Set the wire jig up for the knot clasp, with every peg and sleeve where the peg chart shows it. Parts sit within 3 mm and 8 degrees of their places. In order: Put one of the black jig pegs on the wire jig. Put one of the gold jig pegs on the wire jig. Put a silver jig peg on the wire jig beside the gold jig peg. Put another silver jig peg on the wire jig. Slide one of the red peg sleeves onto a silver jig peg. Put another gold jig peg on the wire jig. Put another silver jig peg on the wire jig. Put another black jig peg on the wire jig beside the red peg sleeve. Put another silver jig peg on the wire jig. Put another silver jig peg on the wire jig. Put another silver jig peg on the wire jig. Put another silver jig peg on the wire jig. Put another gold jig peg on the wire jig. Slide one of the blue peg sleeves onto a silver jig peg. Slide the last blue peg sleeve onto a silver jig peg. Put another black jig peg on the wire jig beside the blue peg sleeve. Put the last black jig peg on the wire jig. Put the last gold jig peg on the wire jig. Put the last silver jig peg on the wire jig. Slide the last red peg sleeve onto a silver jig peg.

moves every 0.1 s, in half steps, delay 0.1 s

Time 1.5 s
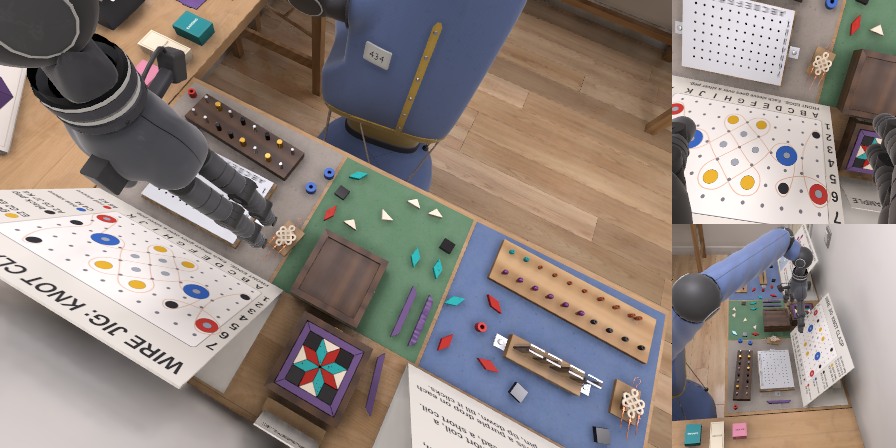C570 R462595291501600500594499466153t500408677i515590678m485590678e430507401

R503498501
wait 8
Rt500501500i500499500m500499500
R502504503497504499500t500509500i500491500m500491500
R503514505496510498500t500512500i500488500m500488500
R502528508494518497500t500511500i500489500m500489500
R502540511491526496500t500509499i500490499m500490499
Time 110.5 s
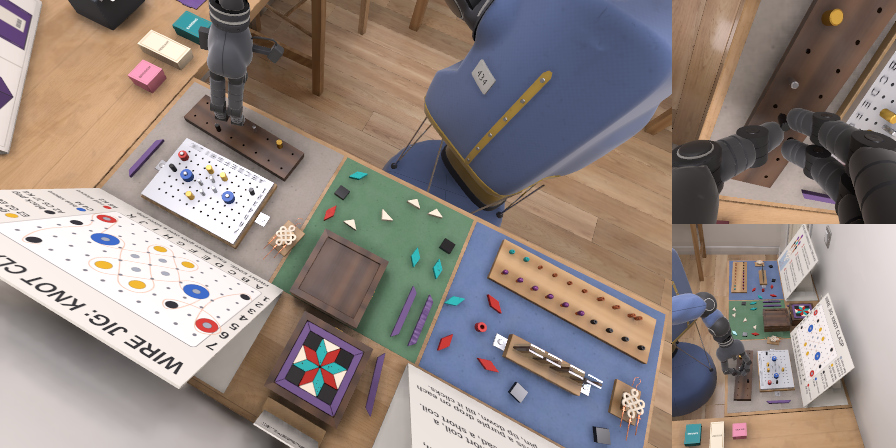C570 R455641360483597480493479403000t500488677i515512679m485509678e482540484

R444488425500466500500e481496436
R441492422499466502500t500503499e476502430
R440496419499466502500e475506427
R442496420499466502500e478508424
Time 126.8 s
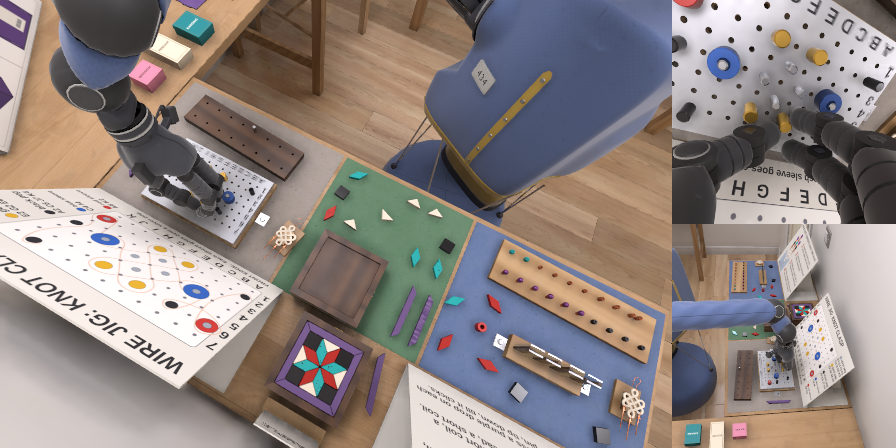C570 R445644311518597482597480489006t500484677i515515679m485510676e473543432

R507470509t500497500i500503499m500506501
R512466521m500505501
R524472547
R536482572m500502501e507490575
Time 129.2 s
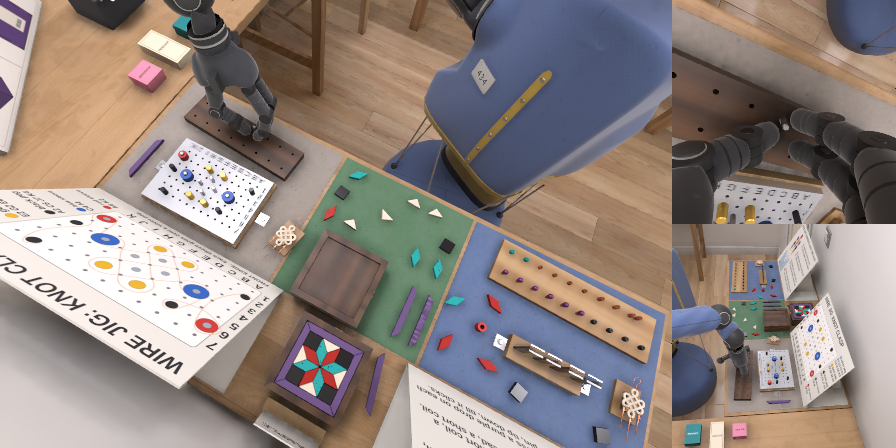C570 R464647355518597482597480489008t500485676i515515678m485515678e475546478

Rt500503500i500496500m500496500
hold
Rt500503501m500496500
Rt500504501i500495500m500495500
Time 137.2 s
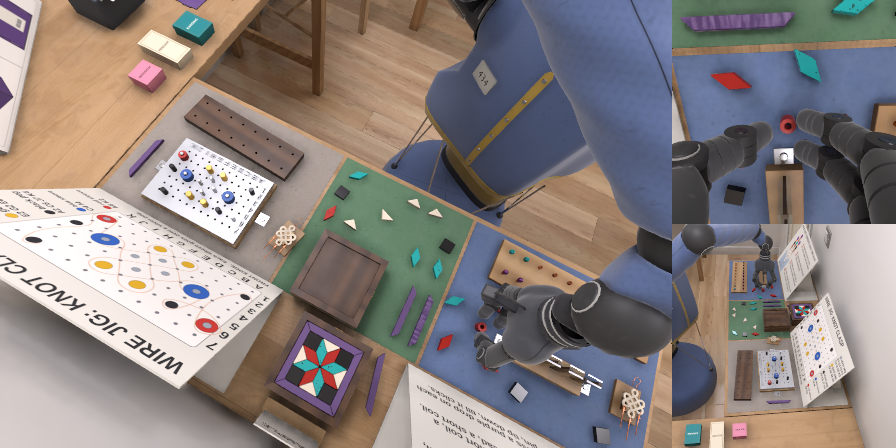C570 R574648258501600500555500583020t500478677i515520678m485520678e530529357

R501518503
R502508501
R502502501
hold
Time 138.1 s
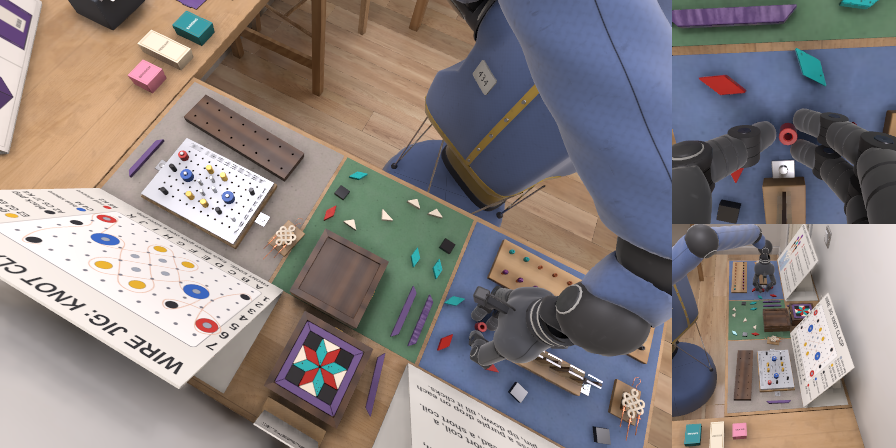C570 R574652258501600500555500583012t500482677i515517678m485516678e529530356

Rt500505500i500495500m500495500
Rt500505500m500495500
Rt500501500i500499500m500494500
Rm500497500
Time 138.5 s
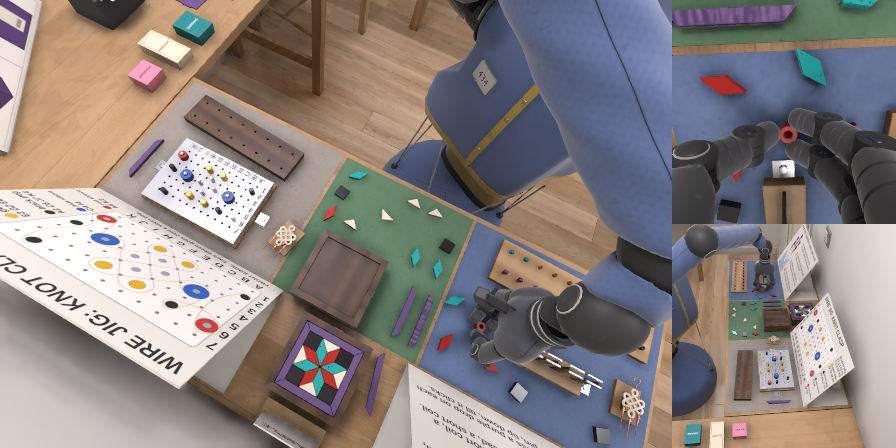C570 R574652258501600500555500583006t500485677i515513678m485512679e529530356

Rt500504498i500497498m500497498
Rt500508497i500494498m500496498
Rt500510496i500493498m500495497
Ri500494498
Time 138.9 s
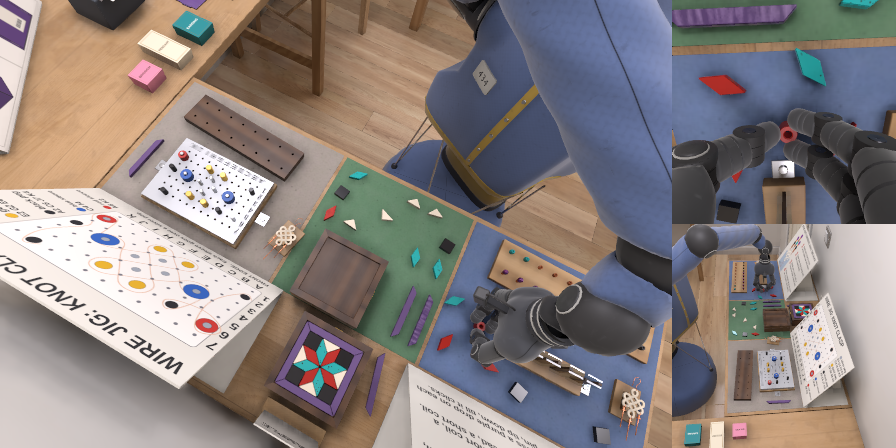C570 R574652258501600500555500583004t500486677i515512678m485511678e529530356

R502492501t500508497
R502480501
R502470501m500495498
R501468503
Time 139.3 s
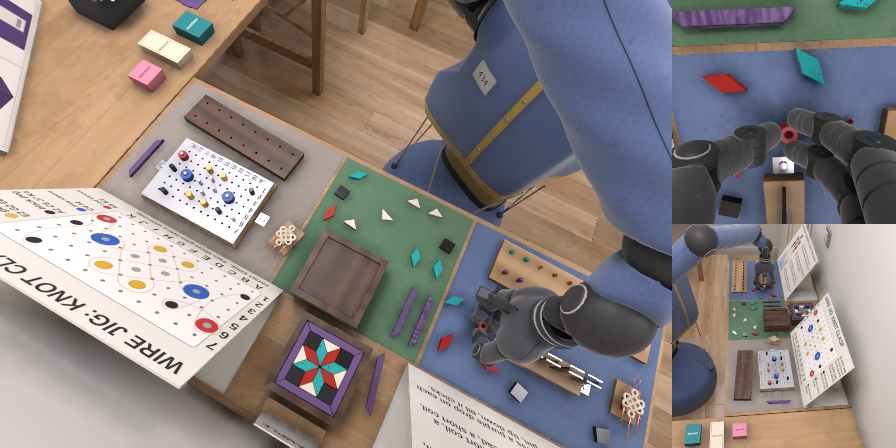C570 R574650258501600500555499583003t500487676i515512678m485511678e529530357

R501474503
hold
hold
hold
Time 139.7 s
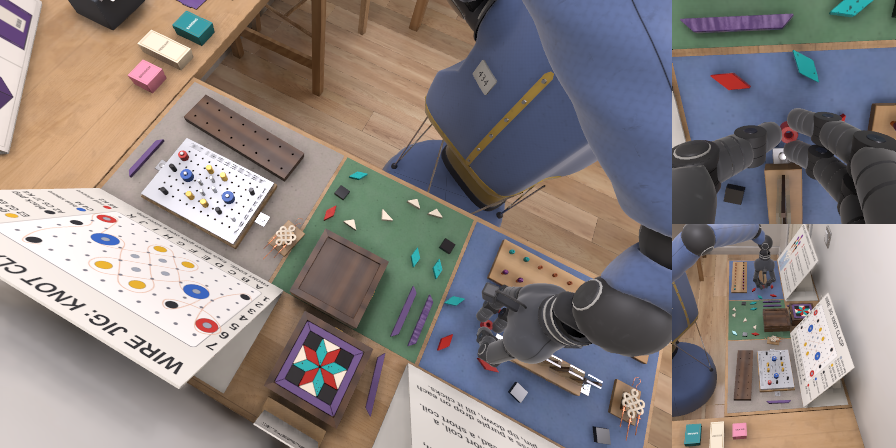C570 R574646258501600500555499583003t500487676i515512678m485511678e530528359

hold
R499482502498502499500
R490466505
R467456516500506500500
R441458528500508500500e480478544
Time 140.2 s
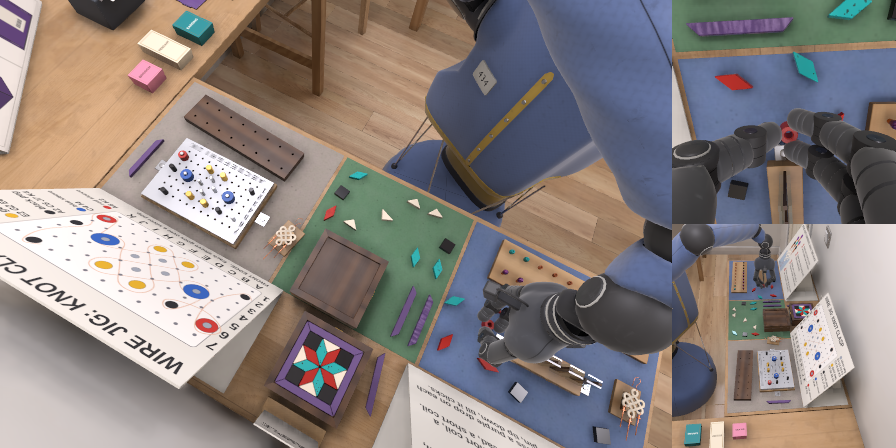C570 R573642258501600499556500583003t500487676i515512678m485511678e530526361

R419470537500510500500
R409486542500510500500
R405496540502510501500
R405498540502510501500
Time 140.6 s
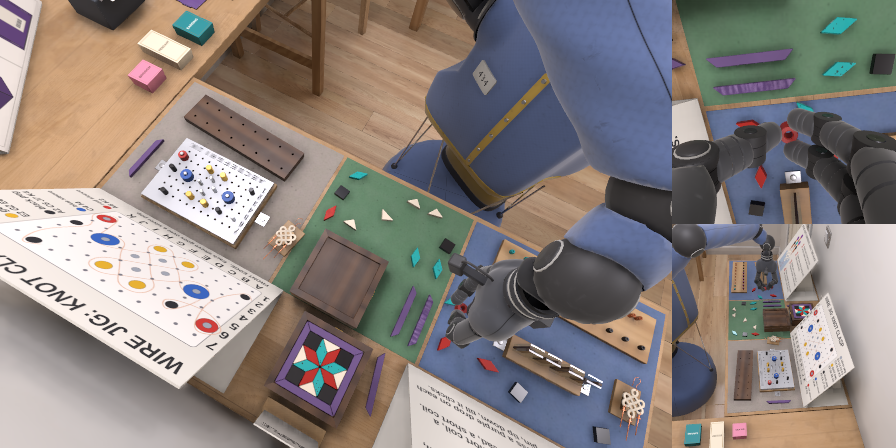C570 R557636265501600499562500579003t500487676i515512678m485511678e522523371

R407498541501508503500
R404498542499508502500e461498550
R404498542500510500500e463498550
R404498542502510501500
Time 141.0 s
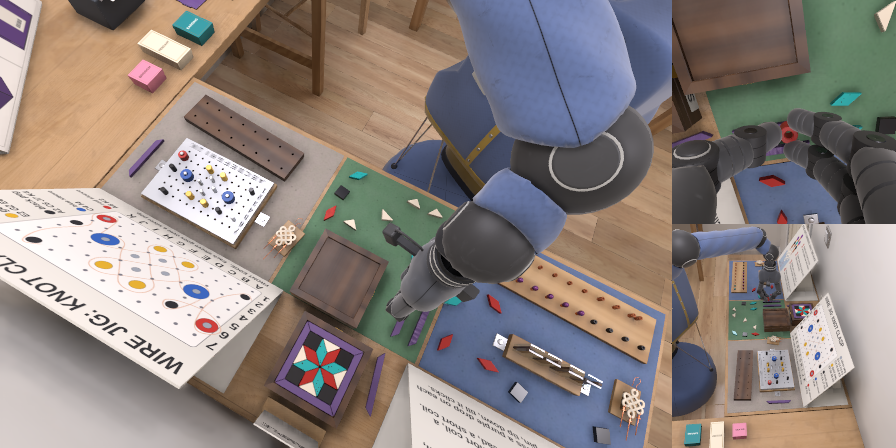C570 R536636274501600499567500575003t500487676i515512678m485511678e512523382

R407498541501510503500
R407498539501510503500
R405498540500510500500
R405498540500510500500
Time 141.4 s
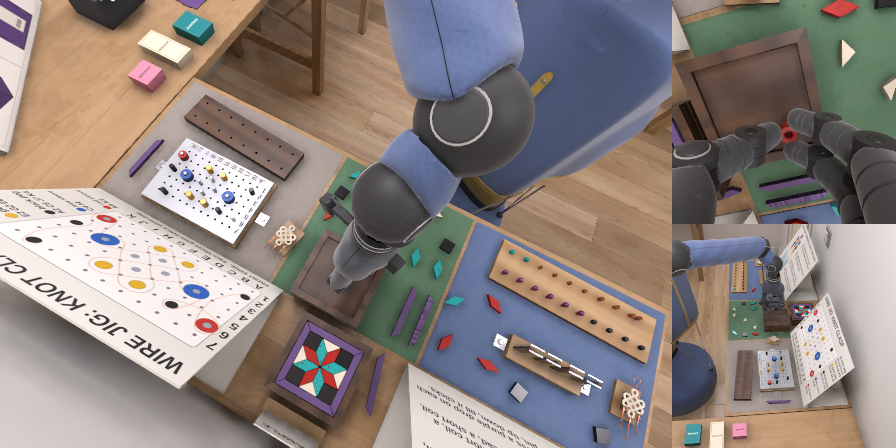C570 R514636282501600499572500569003t500487676i515512678m485511678e504523393

R405498540501510503500e476502536
R407498541501510503500e482500534
R409496540501510503500e480504533
R405498540501510503500e478510531
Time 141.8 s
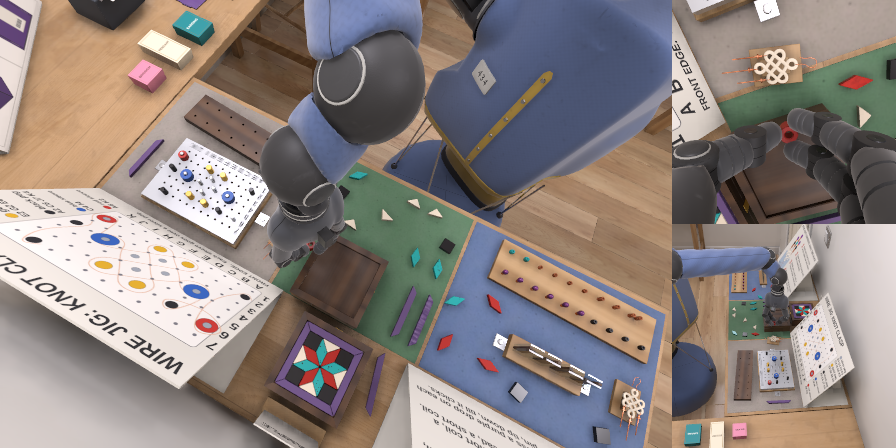C570 R493636291501600499577500564003t500487676i515512678m485511678e497524403

R406498538499510502500e479510529
R406500538499510502500
R412502539501508503500
R421510536501508503500
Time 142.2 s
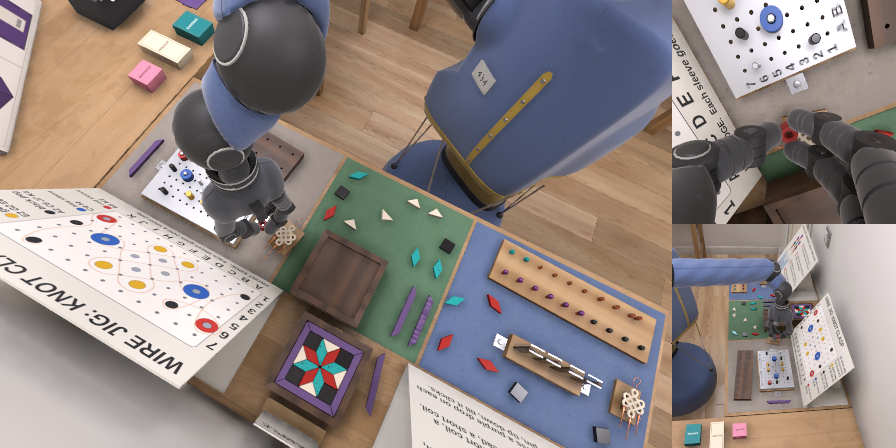C570 R472636300501600499582500558003t500487676i515512678m485511678e493526410

R448516522501506503500
R472520513501504503500
R490514503
hold
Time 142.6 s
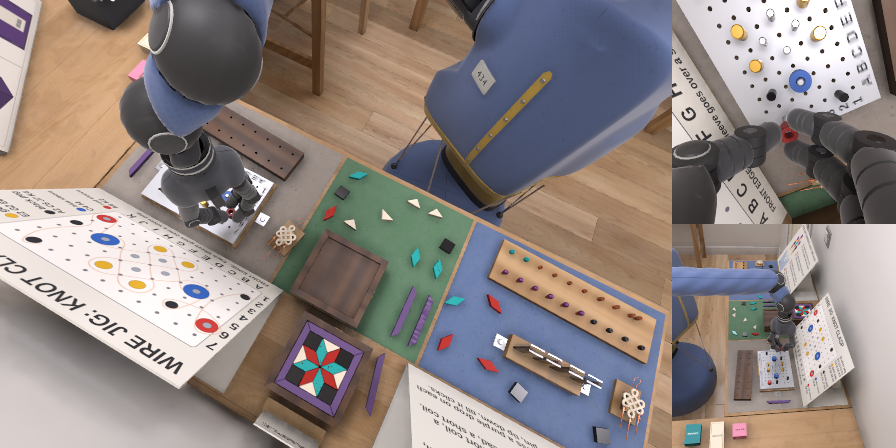C570 R459640305501600499584500554003t500487676i515512678m485511678e489529413

Rt500507497i500493497
hold
hold
hold
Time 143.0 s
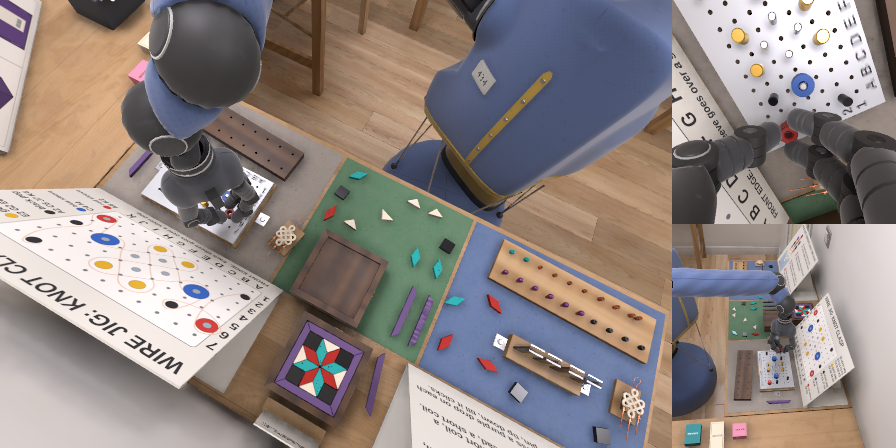C570 R459641305500600499584500554003t500487676i515512678m485511678e488529413

R504496499
R505496498
hold
hold
hold
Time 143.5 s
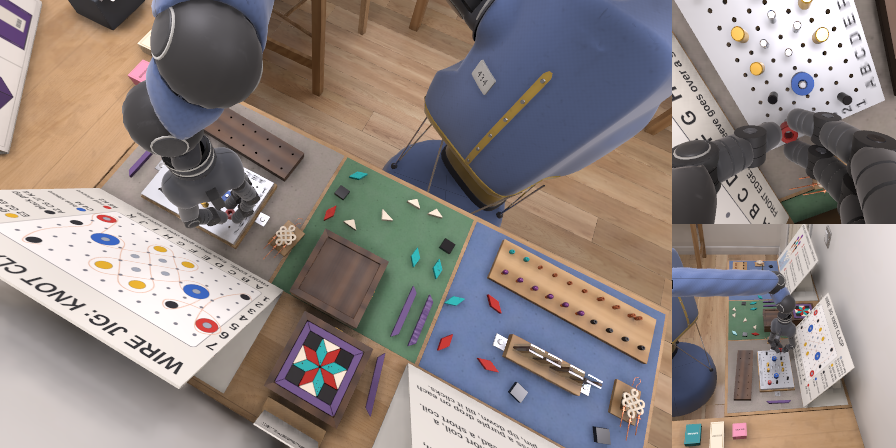C570 R459641305500600499584500554003t500487676i515512678m485511678e489529412

R503500499
R503502499
R503504499
R503506499
R503512499
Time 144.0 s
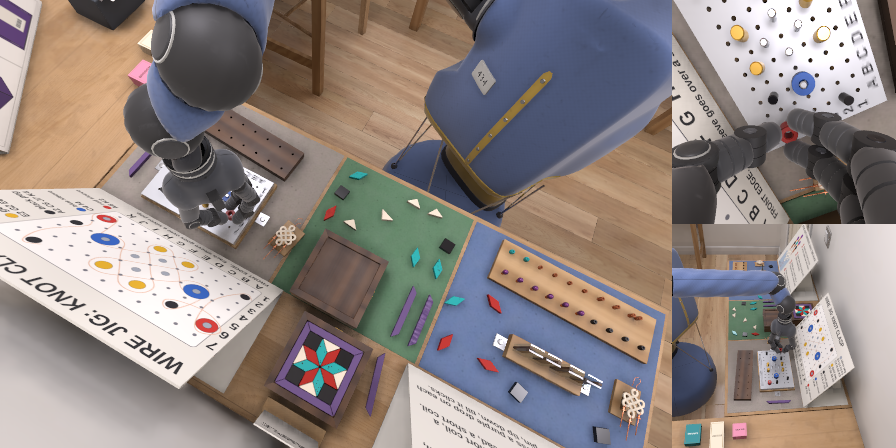C570 R459642305500600499584500554003t500487676i515512678m485511678e488529412

R503516499498500499500
R503514499
R502510501
R504504499e500502494
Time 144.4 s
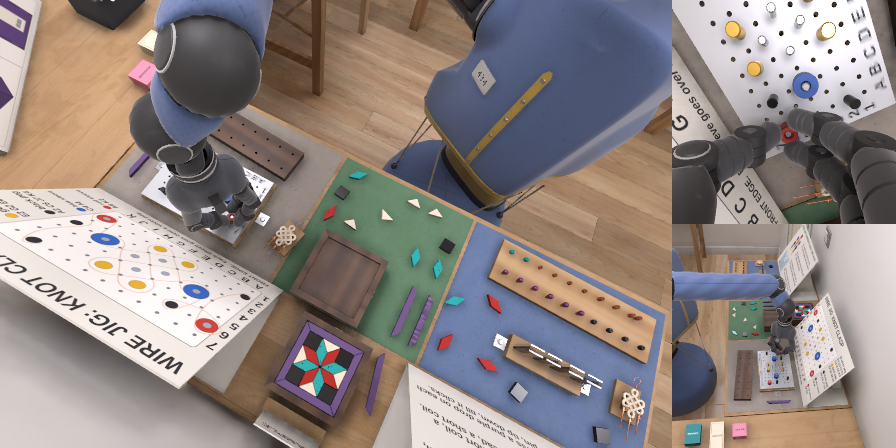C570 R459645305500600499584500554003t500487676i515512678m485511678e486531412

hold
hold
hold
hold
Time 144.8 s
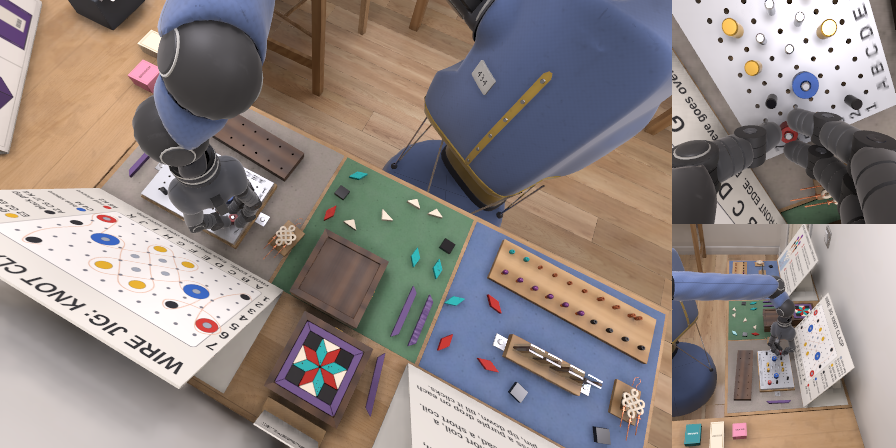C570 R459646305500600499584501554003t500487676i515512678m485511678e487531412

hold
hold
Rt500506498i500494498
R502500501t500503499i500497499m500498499
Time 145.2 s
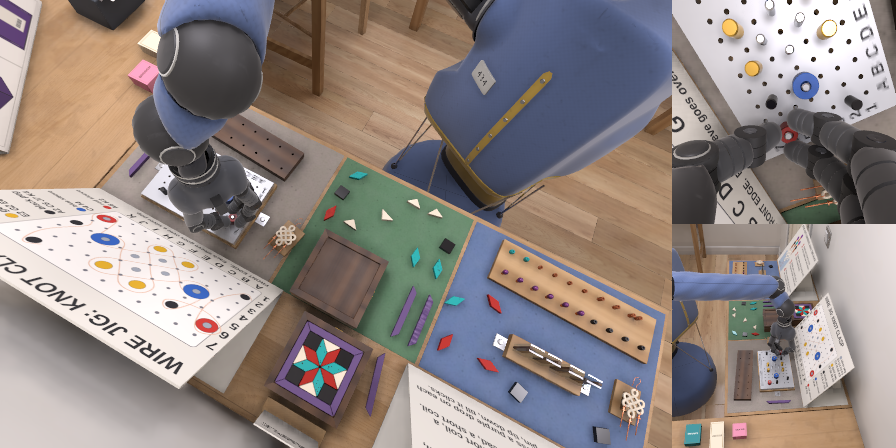C570 R459646305500600499584501554003t500487676i515512678m485511678e487531412

R502498501t500499500i500501500m500501500
R502492501500502500500t500498500i500502500m500502500
R501480504502506501500t500497500i500503500m500503500
R496464511502512501500t500496500i500504500m500504500
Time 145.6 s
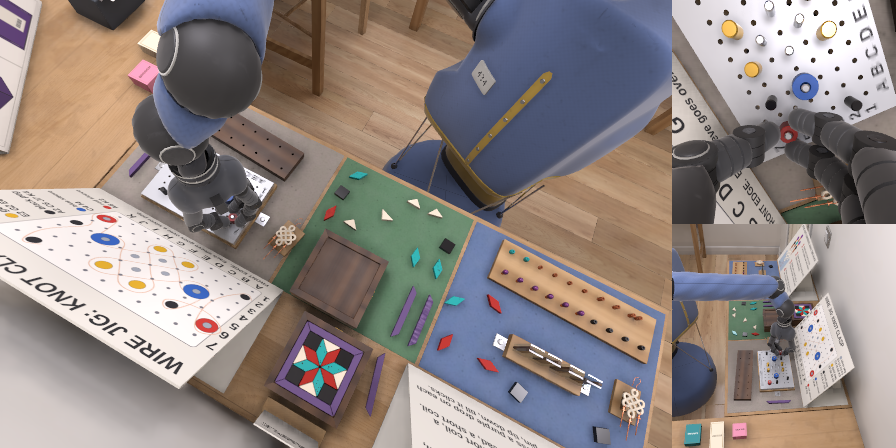C570 R459646305500600498585500553006t500485677i515513678m485512678e486531413

R491440524500522500500t500491500i500510500m500511500
R486422540500530500500m500510500
R481416546500532500500i500506500
R483420543500530500500m500503500e521474531
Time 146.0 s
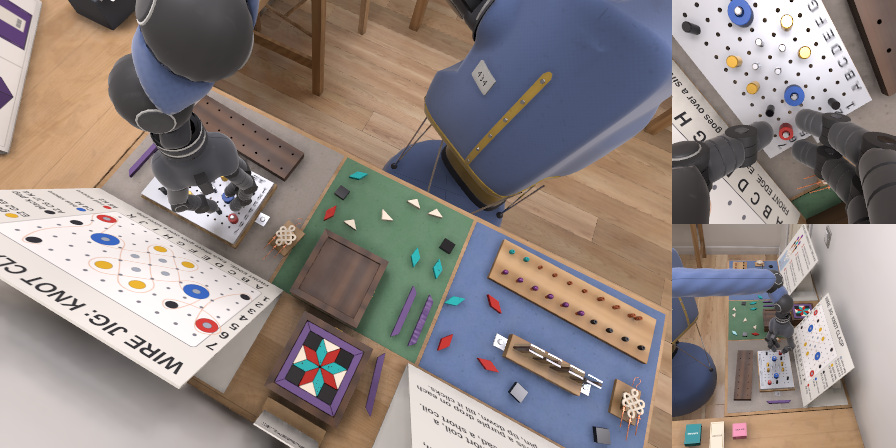C570 R457634310500600499592501540021t500477677i515521678m485520678e489527418

R486438533503524499500
R492456523503516499500
R497478509502508501500
hold
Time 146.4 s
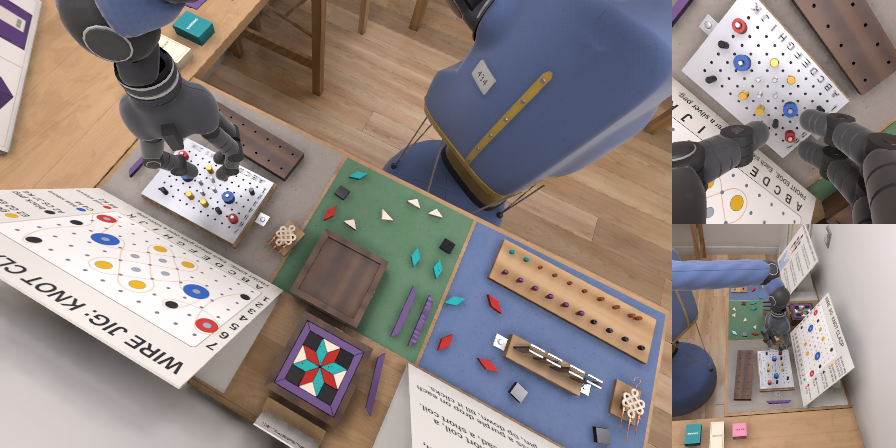C570 R453620318500600499598500522026t500475677i515523678m485523678e493522425

hold
hold
hold
hold
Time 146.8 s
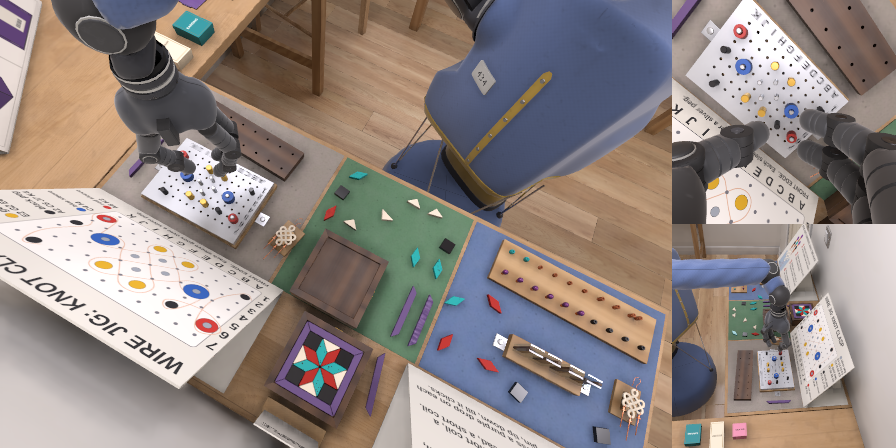C570 R453620318500600499598500522026t500475677i515523678m485523678e493522424

hold
hold
hold
hold
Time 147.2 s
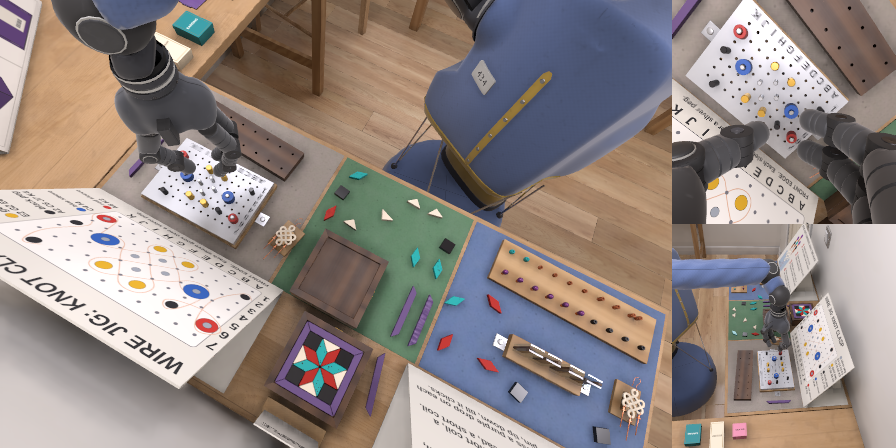C570 R453620318500600499598500522026t500475677i515523678m485523678e493522424

hold
hold
hold
hold
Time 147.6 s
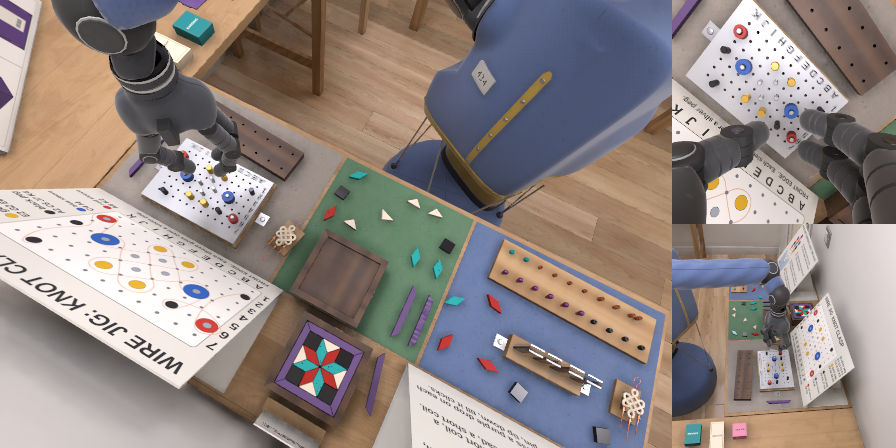C570 R453620318500600499598500522026t500475677i515523678m485523678e493522424

done
